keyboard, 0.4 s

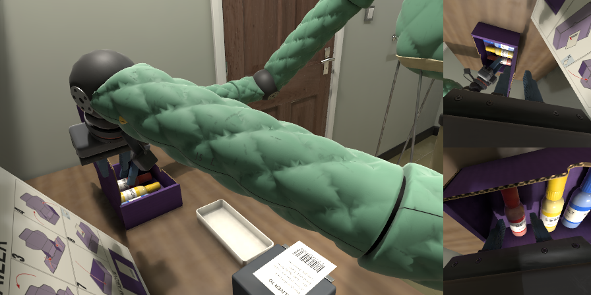R -303 407 710, -31 92 -24, 62 1 -79, 48. L -218 240 461, -32 82 48, -81 2 -58, 26. Base. Camera 451, -3 42 91, 100 6 0

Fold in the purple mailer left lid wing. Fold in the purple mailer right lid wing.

R> a15 r89 w44 i3 q35 l4 x25
